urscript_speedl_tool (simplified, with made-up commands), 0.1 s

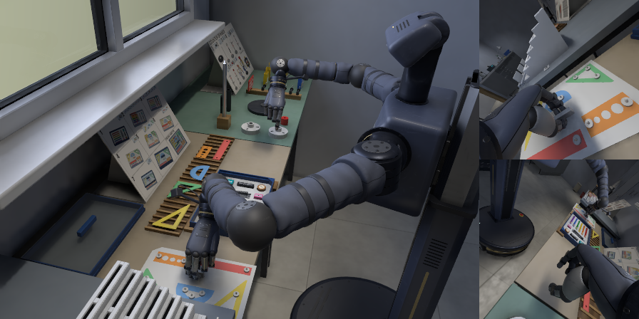R 170 704 1433, 0 100 0, -16 0 -99, 22, tips 15 21 124, 15 72 126, 6 43 74, -10 40 66, -22 39 60. L -87 797 752, -3 99 -14, 23 14 96, 9, tips 15 -34 124, 24 -58 125, 6 -58 125, -10 -40 66, -22 -39 59. Base. Camera 816, 2 52 85, 100 -3 0

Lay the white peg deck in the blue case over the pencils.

right: speedl(in_tool([0.000, 0.000, 0.000, 0.00, 0.00, 0.00]), a=5)
right: rq_move(198)
right: set_thumb([0.000, 0.000, 0.000])
right: set_index([0.000, 0.000, 0.000])
right: set_middle([0.000, 0.000, 0.000])
right: set_ring([0.000, 0.000, 0.000])
right: set_little([0.000, 0.000, 0.000])
left: speedl(in_tool([0.000, 0.000, 0.000, 0.00, 0.00, 0.00]), a=5)
left: rq_move(243)
left: set_thumb([0.000, 0.042, 0.000])
left: set_index([0.000, 0.020, 0.001])
left: set_middle([0.000, 0.020, 0.001])
left: set_ring([0.000, 0.000, 0.000])
left: set_little([0.000, 0.000, 0.000])
set_base([0.000, 0.000, 0.00])
